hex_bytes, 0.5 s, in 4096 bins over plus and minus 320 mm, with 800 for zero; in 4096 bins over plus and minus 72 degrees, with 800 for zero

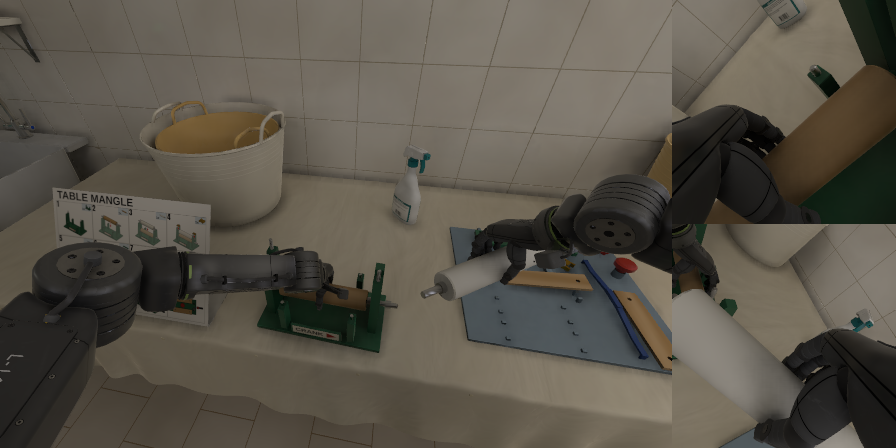R 265 379 347, 0 100 0, -43 0 90, 40, tips 12 12 105, 19 64 105, 3 65 105, -11 66 102, -23 64 92. L -30 582 450, -2 100 0, -24 0 -97, 62, tips 13 -2 104, 18 -76 106, 4 -76 106, -10 -77 103, -23 -78 91. Base. Camera 661, 0 63 77, 100 0 0

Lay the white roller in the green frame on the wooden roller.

84984780D802802839AF28008008008008008008008008008008008008008008007E08296F38008008003DD800800800800800800800800800800800800800800800800800800
